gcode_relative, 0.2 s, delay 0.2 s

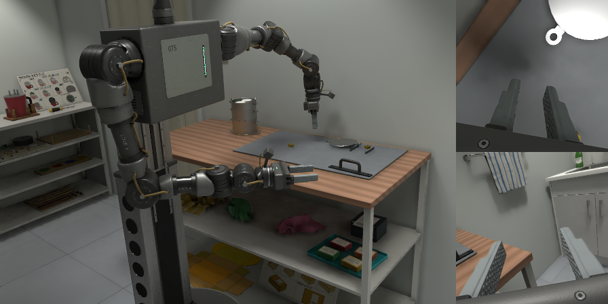R 476 137 932, 80 61 0, 61 -80 0, 64. L 169 800 881, 7 0 -100, 39 -92 3, 28. Base. Camera 1043 -1014 1438, -58 75 -32, 80 59 -7

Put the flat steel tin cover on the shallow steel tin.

T2 G91 G1 X15.6 Y0.7 Z-8.1 A0.0 B-0.3 C-1.5 S27.9
